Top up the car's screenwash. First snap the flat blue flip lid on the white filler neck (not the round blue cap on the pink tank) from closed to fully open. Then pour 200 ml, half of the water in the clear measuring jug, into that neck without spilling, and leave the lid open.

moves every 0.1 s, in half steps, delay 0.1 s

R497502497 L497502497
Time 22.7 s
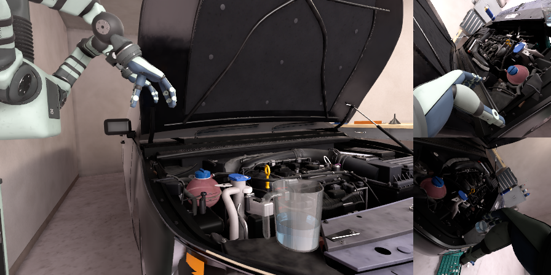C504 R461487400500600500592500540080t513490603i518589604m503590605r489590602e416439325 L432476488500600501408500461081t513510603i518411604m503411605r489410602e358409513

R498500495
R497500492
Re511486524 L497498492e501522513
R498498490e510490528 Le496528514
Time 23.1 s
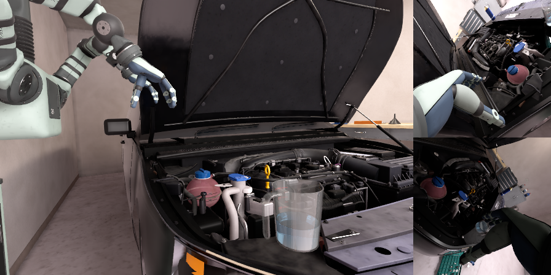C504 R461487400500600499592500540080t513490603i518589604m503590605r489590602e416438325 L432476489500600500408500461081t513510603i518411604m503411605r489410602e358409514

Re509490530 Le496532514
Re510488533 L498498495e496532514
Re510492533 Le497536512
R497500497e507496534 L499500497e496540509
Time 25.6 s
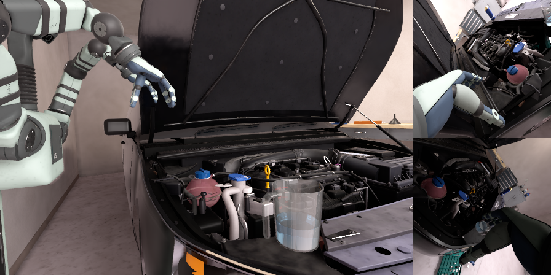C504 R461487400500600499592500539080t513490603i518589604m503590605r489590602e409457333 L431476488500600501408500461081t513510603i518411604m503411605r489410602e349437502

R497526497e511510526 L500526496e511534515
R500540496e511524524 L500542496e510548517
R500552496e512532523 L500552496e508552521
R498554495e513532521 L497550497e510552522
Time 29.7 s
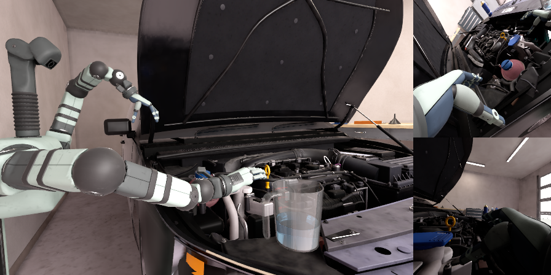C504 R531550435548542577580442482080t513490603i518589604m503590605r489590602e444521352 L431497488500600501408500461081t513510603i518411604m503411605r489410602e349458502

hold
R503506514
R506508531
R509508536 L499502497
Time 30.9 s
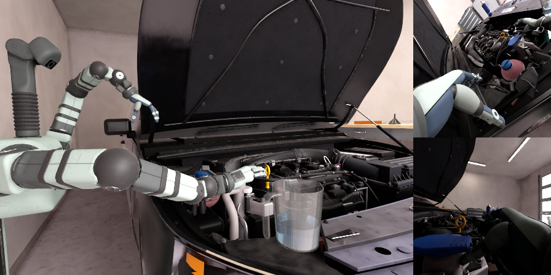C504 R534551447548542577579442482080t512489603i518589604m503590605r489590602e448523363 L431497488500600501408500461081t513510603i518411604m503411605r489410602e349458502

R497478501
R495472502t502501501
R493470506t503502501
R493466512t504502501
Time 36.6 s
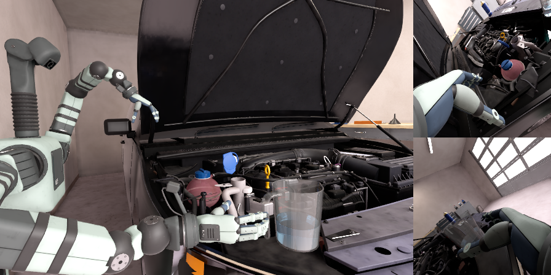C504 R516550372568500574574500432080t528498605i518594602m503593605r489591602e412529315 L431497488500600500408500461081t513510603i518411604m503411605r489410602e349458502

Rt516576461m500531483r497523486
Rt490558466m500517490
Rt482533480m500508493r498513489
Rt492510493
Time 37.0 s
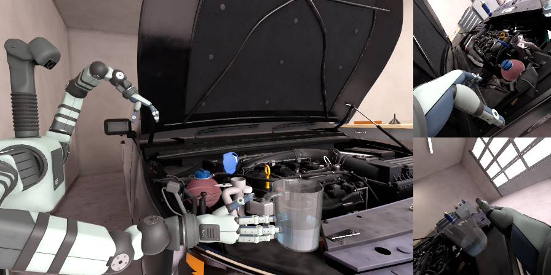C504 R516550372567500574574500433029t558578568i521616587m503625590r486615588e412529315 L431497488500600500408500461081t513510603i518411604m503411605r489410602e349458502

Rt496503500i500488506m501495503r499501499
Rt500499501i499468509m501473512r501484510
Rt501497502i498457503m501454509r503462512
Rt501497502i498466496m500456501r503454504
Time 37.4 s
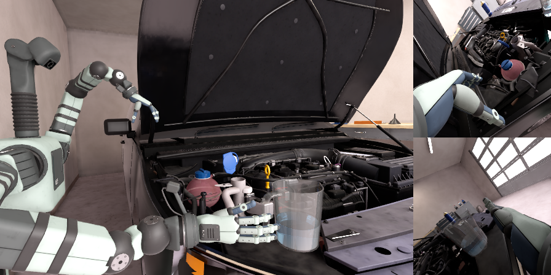C504 R516550372568500574574500432006t552583565i521595596m504610598r486611591e412529315 L431497488500600500408500461081t513510603i518411604m503411605r489410602e349458502

Rt502499501i499483494m500472495r502463495
Rt501499501i500494497
Rt502498500i500497497m500494497
R499502497502500501500i500498498m500497498r500498499
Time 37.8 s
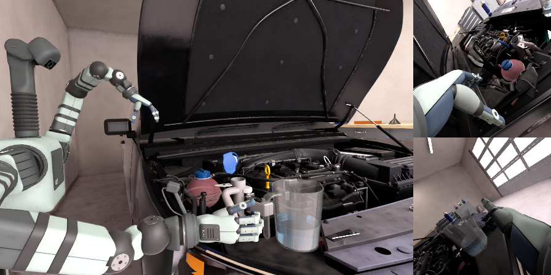C504 R516550372568500574574500432000t554581567i519569590m504573595r489567589e412529315 L431497488500600500408500461081t513510603i518411604m503411605r489410602e349458502

R512502503
R533504514
R547506527
R551508533
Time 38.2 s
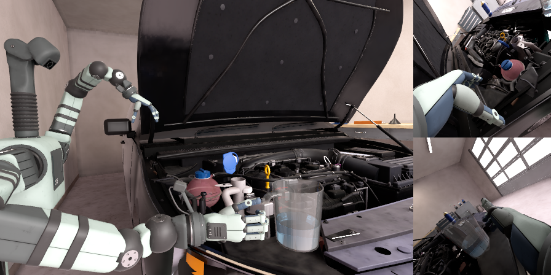C504 R521550375567499574574500433000t554580567i519568588m504571593r489566589e416528317 L431497488500600501408500461081t513510603i518411604m503411605r489410602e349458502

R546508535
R536506537e559500551
R524504536
R512504533
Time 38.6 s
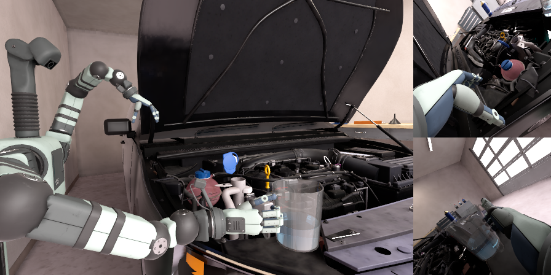C504 R531552383567499574574500433000t555580567i519568588m504571593r489566589e427527325 L432497488500600501408500462081t513510603i518411604m503411605r489410602e349458502

R505502528
R500502520
R500502511i500492496m500491496r501491496
R503502503i500489494m500488493r501488493
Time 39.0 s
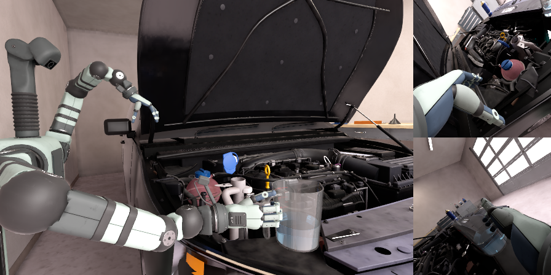C504 R532552389568500574574500432000t555580567i519567588m504571593r489566589e431527329 L431497488500600500408500461081t513510603i518411604m503411605r489410602e349458502

R504502500i500501500m500488493r501489493
R504502500i500505503m500490492r500491492
Rm500491492r500492492
R503502499m500492491r500500501
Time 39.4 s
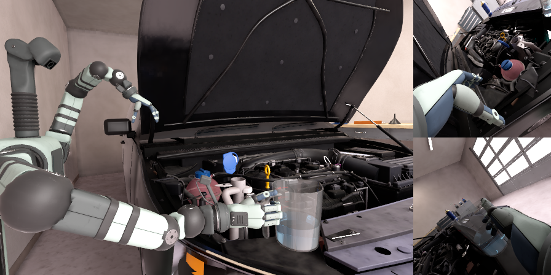C504 R533552389568500574574500432000t555580567i519565587m504556584r490552580e432527330 L431497488500600501408500462081t513510603i518411604m503411605r489410602e349458502

R504502500m500493491
R504502500m500494491
R505502498500504500500m500494490
R506502496500508500500i500495496m500500499r500498498
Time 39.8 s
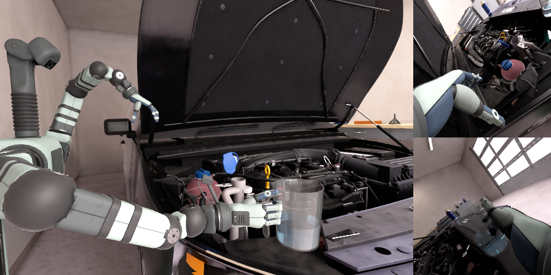C504 R534552390568500573573500432000t555580567i519566588m504547573r490553582e432527331 L431497488500600500408500461081t513510603i518411604m503411605r489410602e349458502

R506502496502510501500i500494496m500499499
R506502496502510501500i500494496m500499498r500497497
R505504498500512500500i500494497r500496496
R505504498500512500500i499493496m500498496r500496496
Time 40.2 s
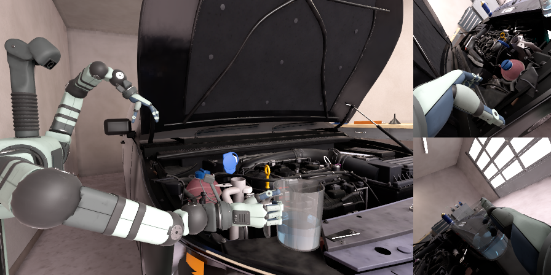C504 R536552389573499568568500427000t556579567i519560583m504545569r490551579e434527333 L431497488500600500408500461081t513510603i518411604m503411605r489410602e349458502

R505502498500510500500i499494496m500499496r500496496
R506502496500510500500i500495496m500499496r500497496
R506502496502512501500i500496497m500499496r500497497
R504502495502512501500i500496497m500499496r500498497
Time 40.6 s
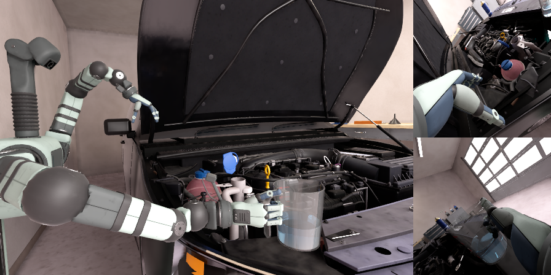C504 R537552389579499561561500421000t556579566i519553579m504544565r490546574e435527335 L431497488500600500408500461081t513510603i518411604m503411605r489410602e349458502

R504504495500512500500i500497496m500499496r500498497
R504504495499512502500i500497496m500499496r500498497
R506504496501510503500i500497496m500499496r500498497
R506504496502510501500i500497496r500498497
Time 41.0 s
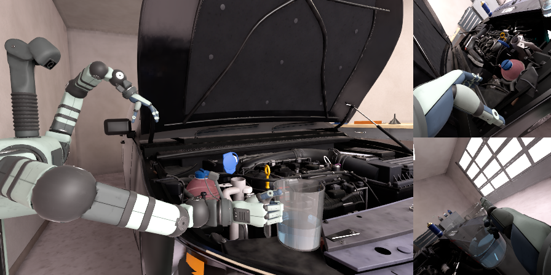C504 R539552388584500554554500416000t557579566i519549574m504542563r490544570e437527338 L431497488500600500408500461081t513510603i518411604m503411605r489410602e349458502

R504504495500512500500i500497496m500500496r500498497
R504504495500512500500i500498496m500500496r500498497
R504504495502508501500i500498496m500500496r500498497
Ri500498496m500500496r500499497
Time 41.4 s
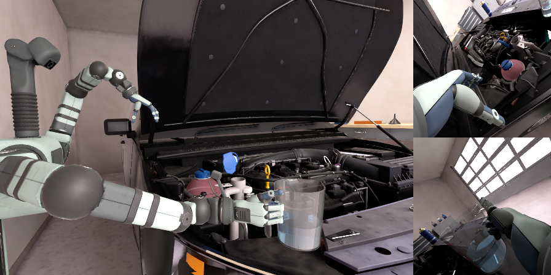C504 R540552387589500546546500411000t557579566i519546569m504540561r490542567e439527340 L431497488500600500408500461081t513510603i518411604m503411605r489410602e349458502

R499504497i500498496m500500496r500499497
Ri500498496m500500496r500499497
Ri500499496r500499497
R498502499503500499500i500499496m500500496r500499497
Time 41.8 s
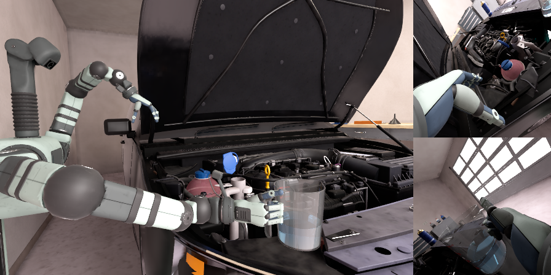C504 R541552387589500545545501411000t557579566i519543564m504539559r490540563e439527341 L431497488500600501408500461081t513510603i518411604m503411605r489410602e349458502

R499496497507500499500i500499496r500499497
R497490497513498499500i500499496m500500496r500499497
R497484497516498498500m500500496r500499497
R496478498517500496500i500500496m500500496r500499497
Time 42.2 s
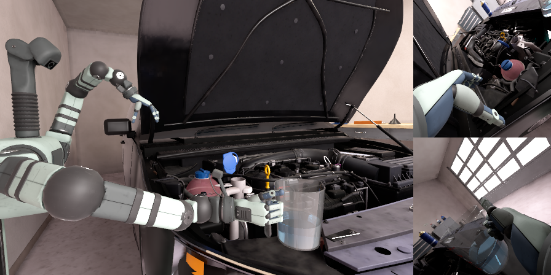C504 R541550387589496546546506411000t557579566i519542560m504538558r490540560e439528341 L432497488500600501408500462081t513510603i518411604m503411605r489410602e349458502

R496474498517502496500i500500496m500500496r500500497
R495468496517502496500m500500496r500500497
R495462496516500498500i500500497m500501496r500500497
R498456495513500499500t497501500i500500497m500501496r500500497
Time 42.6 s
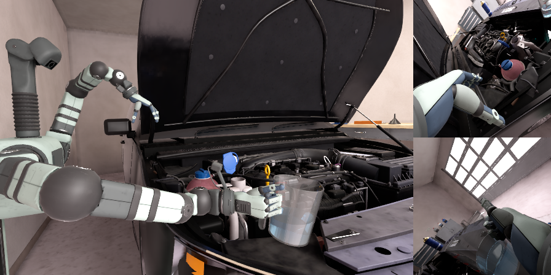C504 R541544387589489544545515412000t555580567i519541558m504537554r490540557e438527340 L432497488500600501408500461081t513510603i518411604m503411605r489410602e349458502

R498448495510500498500t495503500r500500497
R497446497508500497500t494503499m500501496r500500497
R497448497t494503499i501500496r500500497
R498456495t497501499m500501496r500500497
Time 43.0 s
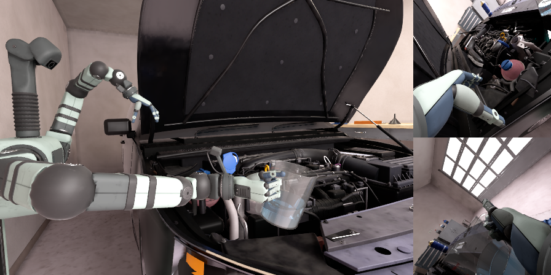C504 R541534387589486543545520413000t550582566i518541558m504536552r490540553e437525337 L432497488500600501408500461081t513510603i518411604m503411605r489410602e349458502

R497466497t497501500
R498480499t498501500i500500496r500501497
Rm501501496
R497498497r500501497
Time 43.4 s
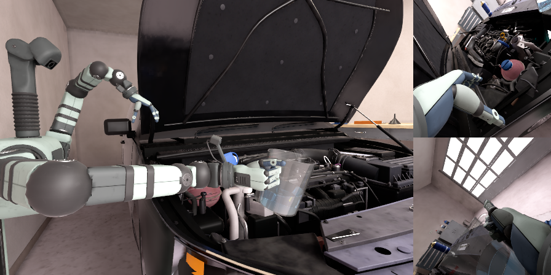C504 R541528387589485543545520413000t547584566i519539556m504535550r490540551e436524336 L432497488500600501408500461081t513510603i518411604m503411605r489410602e348458502

Ri500500496
Rt501499500m500501496
Rt503498500r500501497
Rt505498501i501501496
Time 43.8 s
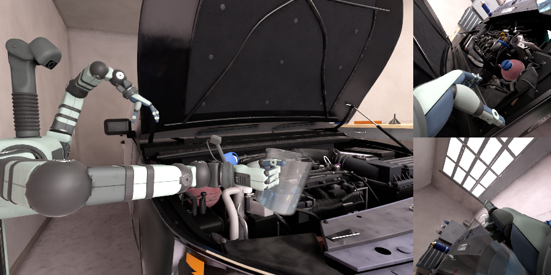C504 R541528386589485543545520413000t547584566i518538555m504534549r490539550e436524336 L432497488500600501408500462081t513510603i518411604m503411605r489410602e349458502

R496498498t507497501i501501496m500502496
Rr500501497
hold
Ri500501496
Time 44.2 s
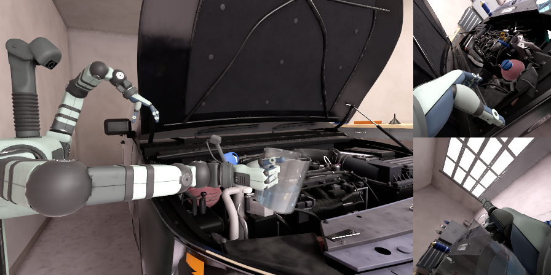C504 R541528387589485543545519413000t554581567i519538554m504534548r490539548e436524336 L432497488500600501408500461081t513510603i518411604m503411605r489410602e349458502

Rr499501497
R499498497
R497496503499500497500
R495494513494498498500i501501496r500501497
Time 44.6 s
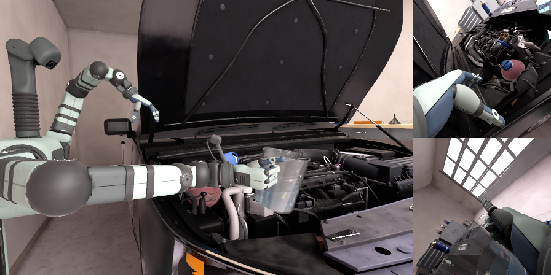C504 R541528387589485543545519413000t554580567i518537554m504533547r489538547e436524336 L432497488500600501408500461081t513510603i518411604m503411605r489410602e348458502

R494494524488494497500
R495492528486492496500
R493492532484492496500r500501497
R492490534483492495500
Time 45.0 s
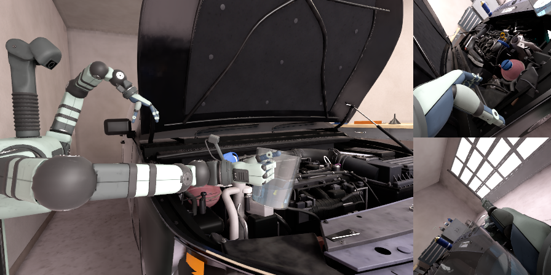C504 R540526393587488548549510413000t554580567i519537553m504533547r489538546e437522338 L432497488500600501408500461081t513510603i518411604m503411605r489410602e348458502

R491490535480492496500i500501496e522498535
R491488535480492496500r500501497
R491492535482492497500
R493490536482492497500
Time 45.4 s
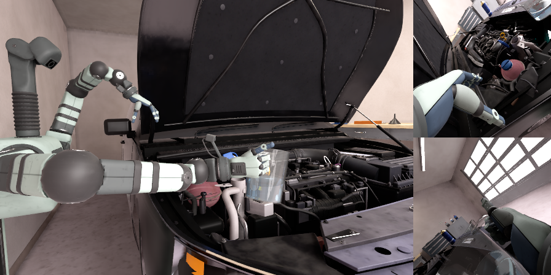C504 R539525401583494555554494416000t554580567i518536552m504533546r490537545e439520340 L432497488500600501408500461081t513510603i518411604m503411605r489410602e348458502

R491490535482492497500i501502496r500501497
R489492537480492496500i501502496
R484496537479492498500
R479498539480494500500i501502496r500502497
